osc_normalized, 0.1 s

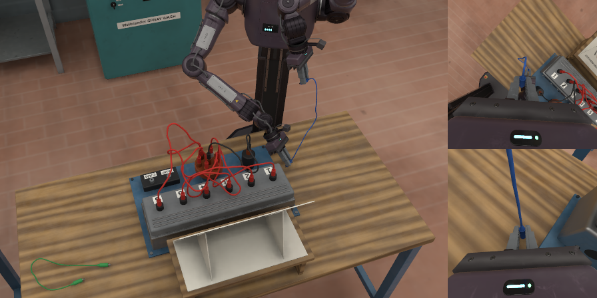R 512 95 25, 41 59 -69, 90 -37 22, 12. L 456 105 432, 13 29 -95, 90 -43 0, 12. Base. Camera 1816 -38 1590, -65 -7 -76, -12 99 1

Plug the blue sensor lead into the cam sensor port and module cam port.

[-0.001, -0.003, 0.026, 0.000, 0.000, 0.000, 0.99, -0.003, 0.004, 0.014, 0.005, -0.017, -0.028, 1.00, 0.000, 0.000, 0.000]
